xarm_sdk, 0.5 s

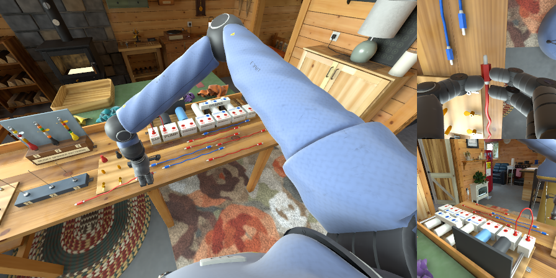R 604 169 75, 18 3 -98, -98 -3 -19, 6, tips 0 -15 158, 15 13 160, -15 14 159. Base. Head -16 46. Camera 115 -2 762, 67 -20 -71, -28 -96 1
arm.set_servo_cartesian([603.9, 169.0, 75.1, -169.3, 1.6, -88.0])
arm.set_gripper_position(36)
arm.move_thumb(0.0, -15.2, 158.2)
arm.move_index(15.2, 13.4, 160.2)
arm.move_middle(-15.2, 14.1, 159.3)
base.move(0.0, 0.0, 0.0)
head.move(-16.0, 45.9)

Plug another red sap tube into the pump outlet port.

arm.set_servo_cartesian([603.6, 144.8, 124.6, -151.0, 26.0, -81.4])
arm.set_gripper_position(0)
arm.move_thumb(0.0, -7.0, 154.2)
arm.move_index(15.2, 5.4, 157.2)
arm.move_middle(-15.2, 8.9, 157.3)
